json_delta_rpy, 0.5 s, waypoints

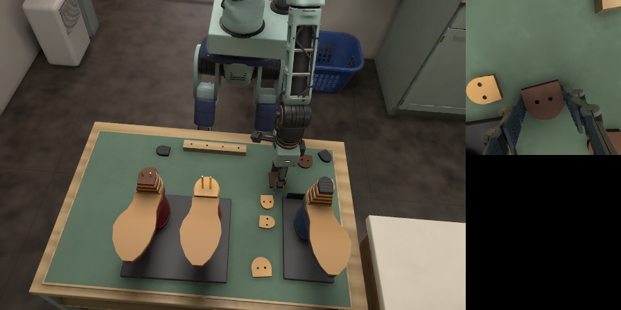R 478 143 34, 0 0 -100, -100 -9 0, 55. Base. Camera 1050 5 932, -58 0 -82, -7 100 5

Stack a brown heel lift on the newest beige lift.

{"arm": {"position": {"x": 58.4, "y": -57.8, "z": 141.9}, "rotation": {"roll": 0.0, "pitch": 0.0, "yaw": 28.3}, "grip": 0.31}, "base": {"forward": 0.0, "left": -0.1, "turn_left": 0.0}}
